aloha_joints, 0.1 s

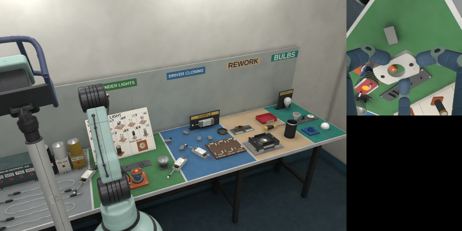R joints -2 8 138 -1 25 -14, 304 11 129, 2 0 -100, 96 29 1, 39, tips 0 -29 132, 22 13 132, -24 14 132. Torso joints 278. Base. Camera -834 -16 1082, 83 -26 -49, -33 -94 -5
[-0.034, 0.141, 2.406, -0.011, 0.445, -0.248, 0.28, 0.000, -0.029, 0.132, 0.022, 0.013, 0.132, -0.024, 0.014, 0.132, 0.278, 0.000, 0.000, 0.000]

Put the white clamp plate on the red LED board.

[0.120, 0.163, 2.380, 0.017, 0.448, -0.523, 0.17, 0.000, -0.023, 0.129, 0.019, 0.010, 0.131, -0.018, 0.006, 0.128, 0.278, 0.000, 0.000, 0.000]
